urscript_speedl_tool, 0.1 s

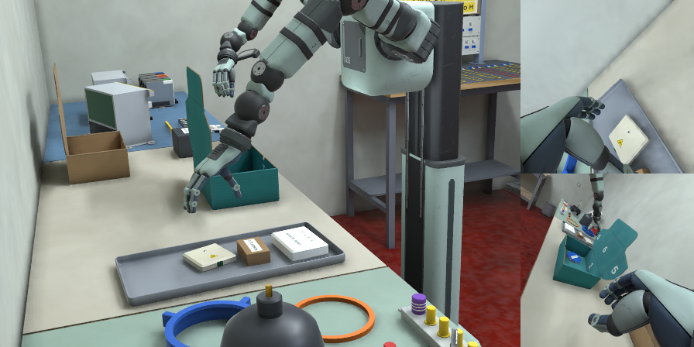R -115 335 1954, 8 95 -31, -36 -26 -90, 26, tips 12 20 105, 18 59 106, 4 58 106, -11 59 102. L -117 422 1205, 1 100 0, 84 -1 54, 81, tips 12 17 100, 18 -96 100, 3 -96 102, -11 -97 99. Base. Camera 537, -2 29 96, 100 5 0

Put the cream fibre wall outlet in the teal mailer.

speedl(in_tool([0.000, 0.000, 0.000, 0.00, 0.00, 0.00]), a=5) # right
rq_move(175) # right
set_thumb([0.000, 0.000, 0.000]) # right
set_index([0.000, 0.000, 0.000]) # right
set_middle([0.000, 0.000, 0.000]) # right
set_ring([0.000, 0.000, 0.000]) # right
speedl(in_tool([-0.065, -0.100, 0.014, 0.02, 0.00, -0.09]), a=5) # left
rq_move(0) # left
set_thumb([0.000, 0.000, 0.000]) # left
set_index([0.000, 0.000, 0.000]) # left
set_middle([0.000, 0.000, 0.000]) # left
set_ring([0.000, 0.000, 0.000]) # left
set_base([0.000, 0.000, 0.00])
